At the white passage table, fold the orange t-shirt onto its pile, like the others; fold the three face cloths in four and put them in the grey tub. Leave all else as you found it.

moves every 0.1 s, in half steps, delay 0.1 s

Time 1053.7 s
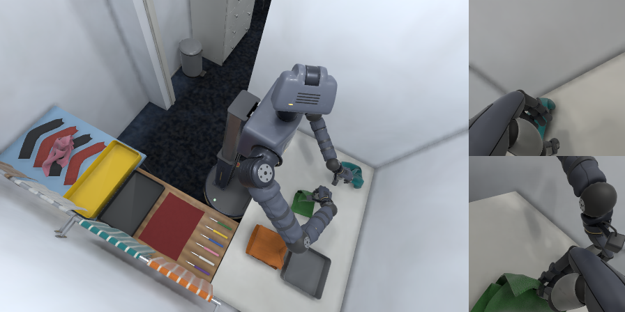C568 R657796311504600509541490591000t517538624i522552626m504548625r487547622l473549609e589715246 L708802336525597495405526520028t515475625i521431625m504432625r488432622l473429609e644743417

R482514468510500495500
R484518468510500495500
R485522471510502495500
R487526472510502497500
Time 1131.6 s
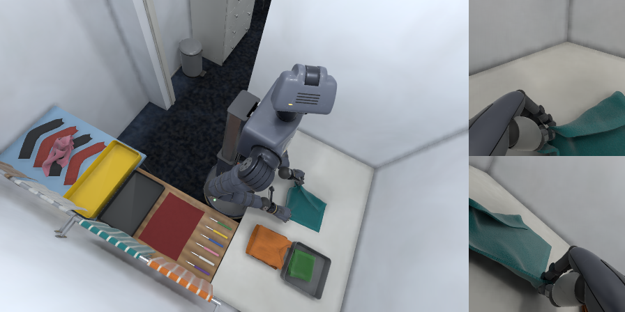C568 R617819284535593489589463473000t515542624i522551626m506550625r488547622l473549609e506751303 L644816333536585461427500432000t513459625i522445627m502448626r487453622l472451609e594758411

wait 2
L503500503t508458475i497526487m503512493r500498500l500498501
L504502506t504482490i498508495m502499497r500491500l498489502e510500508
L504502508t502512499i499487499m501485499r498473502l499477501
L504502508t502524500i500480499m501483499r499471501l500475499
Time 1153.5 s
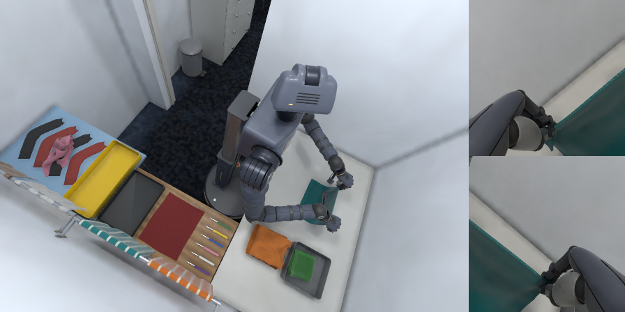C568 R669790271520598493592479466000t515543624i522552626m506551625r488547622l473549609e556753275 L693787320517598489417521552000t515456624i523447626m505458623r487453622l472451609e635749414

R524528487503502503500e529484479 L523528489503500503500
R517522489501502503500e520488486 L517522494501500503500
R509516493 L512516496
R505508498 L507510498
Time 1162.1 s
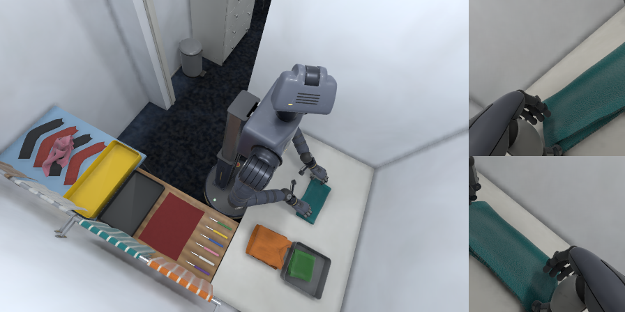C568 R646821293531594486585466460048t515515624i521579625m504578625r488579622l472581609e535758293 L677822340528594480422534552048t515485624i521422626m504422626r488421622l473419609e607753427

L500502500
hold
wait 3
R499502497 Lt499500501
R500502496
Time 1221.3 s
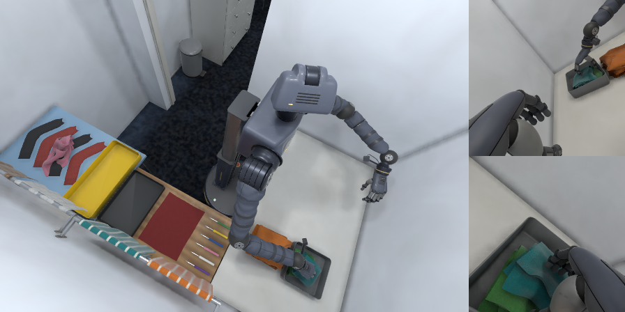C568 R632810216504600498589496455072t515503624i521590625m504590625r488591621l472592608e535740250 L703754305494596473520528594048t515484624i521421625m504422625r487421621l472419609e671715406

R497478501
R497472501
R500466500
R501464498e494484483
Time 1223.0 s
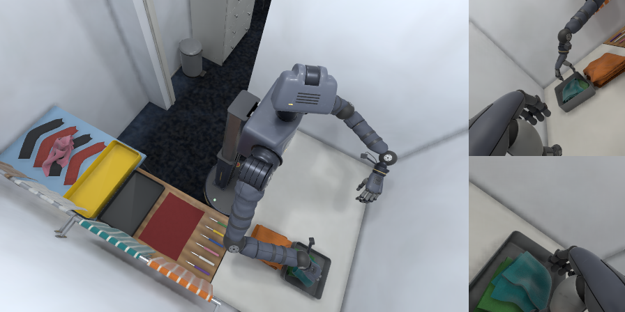C568 R631791216505600497585494447072t515503624i521590625m504590625r488591621l472592608e529736246 L691749304491595471542530586048t515484624i521421625m504422625r487421621l472419609e671715406

R489466496498510499500 L437480496496530494500
R489468496499512497500 L436482495495530496500
R487470495499514497500 L436482495494532498500
R485470494497516497500 L437484496494532498500e503498486
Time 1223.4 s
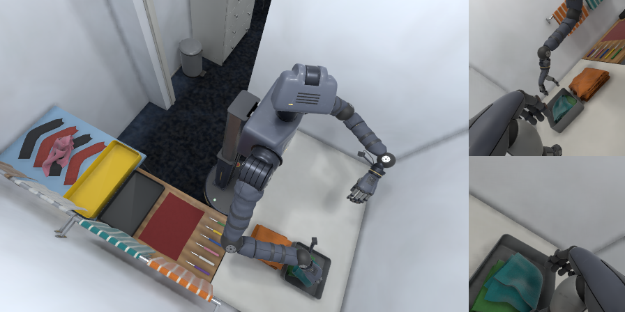C568 R628784215506600495579492440072t515503624i521590625m504590625r488591621l472592608e526735246 L677745302489595469562531572048t515484624i521421625m504422625r487421621l472419609e671716404

R483472494497520497500 L439484497494532498500
R481474493494526498500 L439484497494530500500
R479474492494528498500 L437486496493530502500
R476474491495526496500 L439488497495532502500
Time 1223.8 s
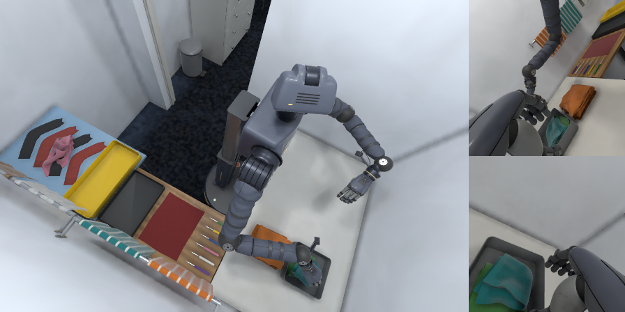C568 R625777213508599491569488428072t515503624i521590625m504590625r488591621l472592608e524737248 L663741301483593468578533553048t515484624i521421625m504422625r487421621l472419609e671716401

R472476490495526496500 L437488498495532502500
R468476488496528499500 L435488497493530502500
R464476487496528499500 L433488497493530502500
R464478489494526498500 L433488497493532502500
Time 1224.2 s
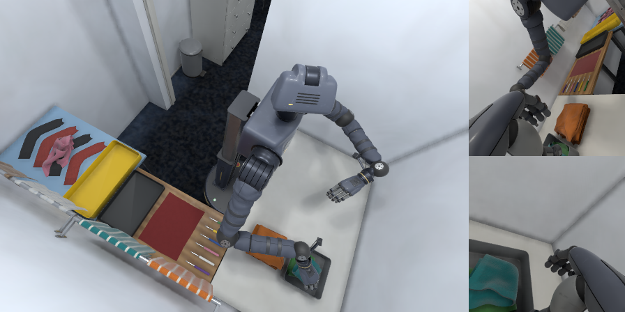C568 R618772211508599486552484416072t515503624i521590625m504590625r488591621l472592608e522739251 L649738301474592469588536532048t515484624i521421625m504422625r487421621l472419609e670718395

R466480489494524498500 L439490497495528502500e496500471
R470482489496520499500 L448492498496524500500
R477488492498516499500 L460494500496518500500
R485492494498512499500 L472496500497512501500
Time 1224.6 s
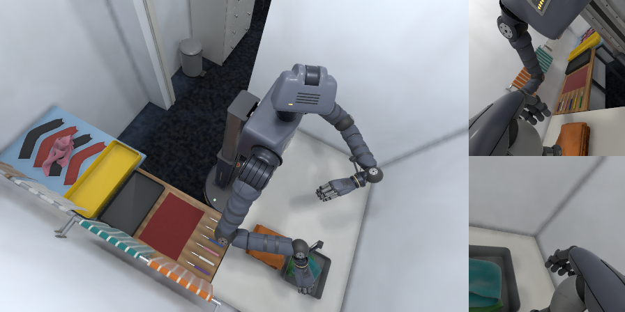C568 R611767208507598482535480408072t515503624i521590625m504590625r488591621l472592608e520740253 L635736300467590471592537510048t515484624i521421625m504422625r487421621l472419609e669718388

R492494497 L487498500
hold
R500500500 L500500500
hold
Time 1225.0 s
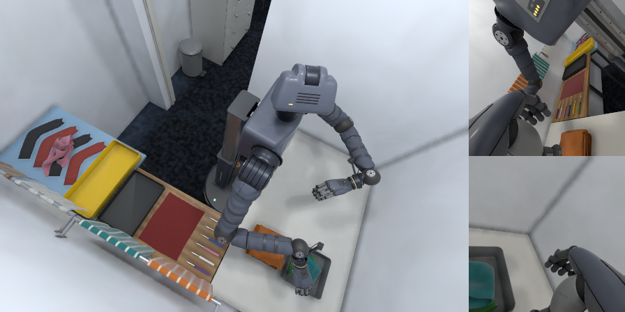C568 R609766207506598480530479407072t515503624i521590625m504590625r488591621l472592608e520740254 L631735300465589472592538505048t515484624i521421625m504422625r487421621l472419609e668719386

hold
B494500500
B485500500
B474500500
B464500500
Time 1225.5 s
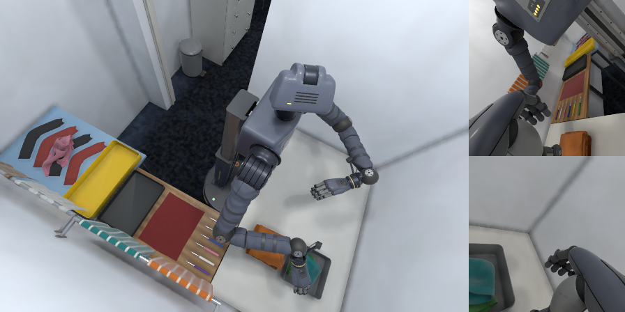C568 R606766208506598481530480407072t515503624i521590625m504590625r488591621l472592608e517740255 L628736301465589472592538505048t515484624i521421625m504422625r487421621l472419609e665719388

B455500500
B448500500
B442500500
B438500500
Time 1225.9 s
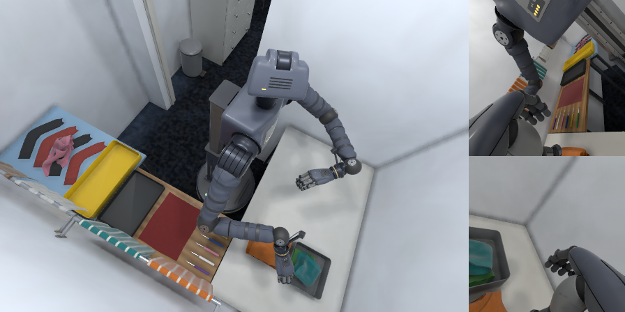C568 R587766220506598481530480407072t515503624i521590625m504590625r488591621l472592608e501740265 L609735313465589472592538505048t515484624i521421625m504422625r487421621l472419609e649719398

B436500500
B435500499
L499500502 B435500499
B438500500
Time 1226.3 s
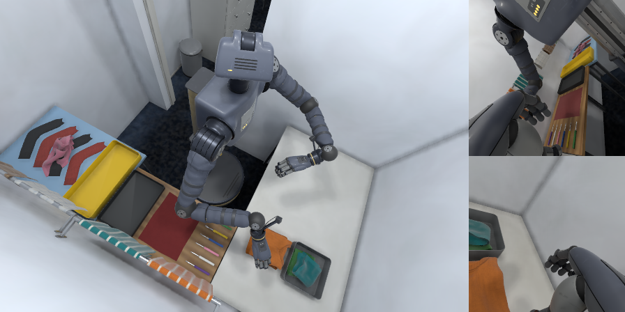C568 R562766234506598480530479407072t515503624i521590625m504590625r488591621l472592608e476740279 L584735327465589472592538505048t515484624i521421625m504422625r487421621l472419609e625719412

B443500500
B449500500
B457500500
B466500500
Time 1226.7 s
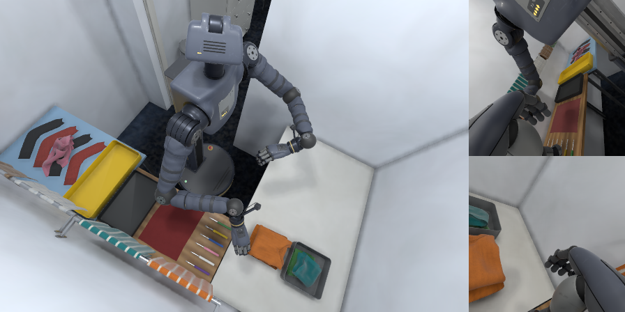C568 R541765247507598480530479407072t515503624i521590625m504590625r488591621l472592608e454740293 L563735340465589472593538505048t515484624i521421625m504422625r487421621l472419609e603719425

B476500500
B486500500
hold
hold
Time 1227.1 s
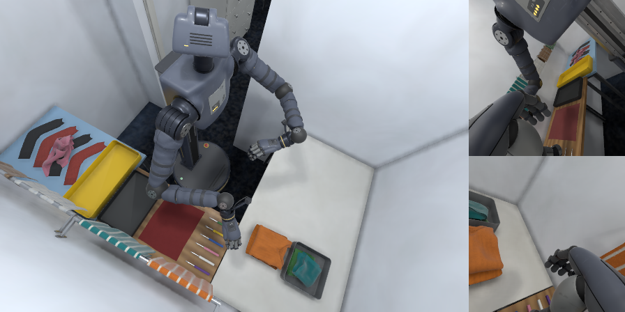C568 R533765252507598480530479407072t515503624i521590625m504590625r488591621l472592608e444740298 L555735345465589472593537505048t515484624i521421625m504422625r487421621l472419609e593719431

hold
hold
hold
R500500513500496500500
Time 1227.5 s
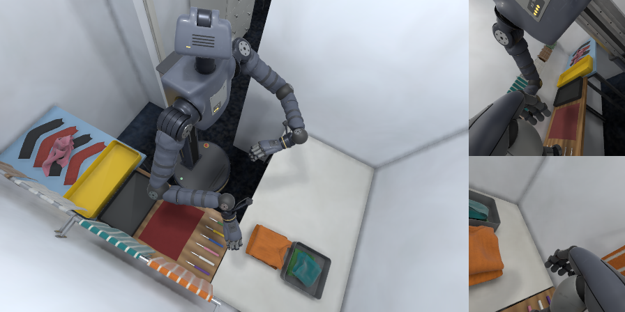C568 R534766251506598481530480407072t515503624i521590625m504590625r488591621l472592608e444740298 L556736344465589472592538505048t515484624i521421625m504422625r487421621l472419609e593719431

R504506523498490499500
R510514538498484499500
R510518548498478499500
R512524560499474497500
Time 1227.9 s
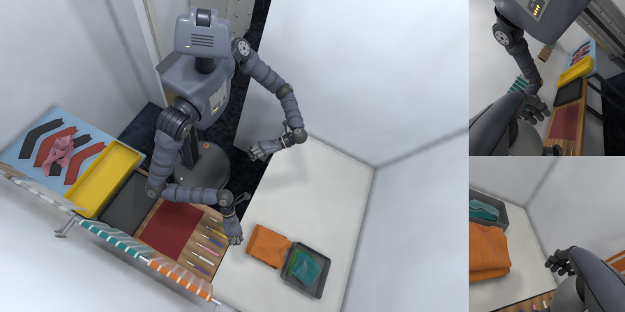C568 R535768257509598480539478410072t515503624i521590625m504590625r488591621l472592608e442740300 L556735344465589472592538505048t515484624i521421625m504422625r487421621l472419609e593719431

R511530568497470497500
R510534572496470499500
R510536572498470499500e472496513
R510538572499470497500e474494512
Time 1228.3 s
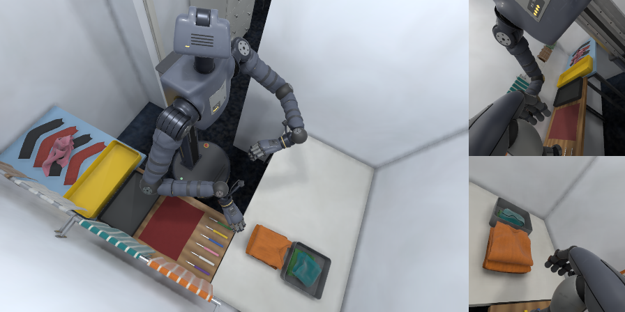C568 R537775273514597480557476422072t515503624i521590625m504590625r488591621l472592608e436740304 L556735344465589472592538505048t515484624i521421625m504422625r487421621l472419609e593719431

R509540569499472497500e477498515
R507542569497474497500e479504522
R505542568496476494500e479506528
R502544569495478492500e479508535
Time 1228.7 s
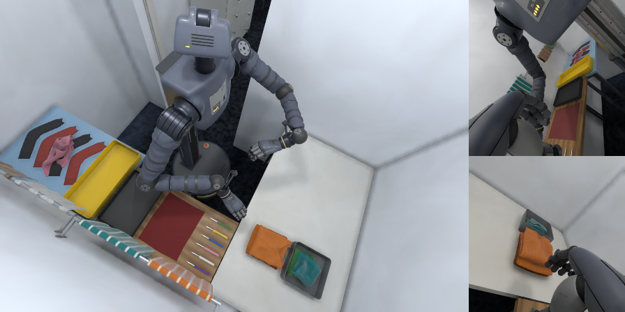C568 R539784288520596482572473436072t515503624i521590625m504590625r488591621l472592608e431740307 L556735344465589472592538505048t515484624i521421625m504422625r487421621l472419609e593719431

R501546566495478490500e480510542
R501550562495480490500e483512547
R501552562495482490500e486514550
R499552561495482492500
